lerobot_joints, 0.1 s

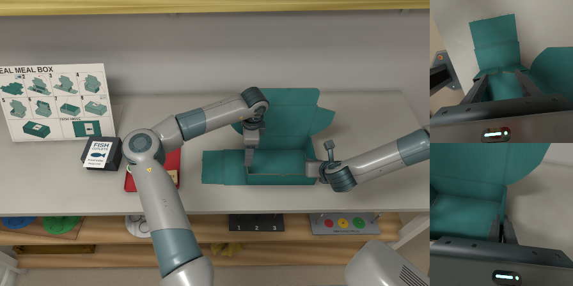R joints 116 26 -128 132 -134 70 -60, 608 -121 48, 69 0 -73, 0 -100 0, 9. L joints 98 29 -90 96 -83 93 -24, 620 117 88, 2 0 -100, 100 -2 2, 79. Torso joints 611. Base. Camera -7 218 972, 61 1 -80, 0 -100 -1
{"right_j1.pos": 116.2, "right_j2.pos": 25.8, "right_j3.pos": -127.6, "right_j4.pos": 131.8, "right_j5.pos": -133.9, "right_j6.pos": 70.4, "right_j7.pos": -60.4, "right_grip.pos": 7, "left_j1.pos": 98.4, "left_j2.pos": 28.6, "left_j3.pos": -90.1, "left_j4.pos": 95.9, "left_j5.pos": -83.1, "left_j6.pos": 92.6, "left_j7.pos": -24.0, "left_grip.pos": 61, "t1.pos": 610.9, "forward.pos": 0.0, "left.pos": 0.0, "turn_left.pos": 0.0}

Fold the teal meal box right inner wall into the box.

{"right_j1.pos": 115.9, "right_j2.pos": 25.8, "right_j3.pos": -127.8, "right_j4.pos": 130.8, "right_j5.pos": -133.1, "right_j6.pos": 69.1, "right_j7.pos": -61.5, "right_grip.pos": 5, "left_j1.pos": 97.4, "left_j2.pos": 28.5, "left_j3.pos": -90.6, "left_j4.pos": 95.3, "left_j5.pos": -83.3, "left_j6.pos": 92.1, "left_j7.pos": -24.5, "left_grip.pos": 63, "t1.pos": 609.5, "forward.pos": 0.0, "left.pos": -0.1, "turn_left.pos": 0.0}
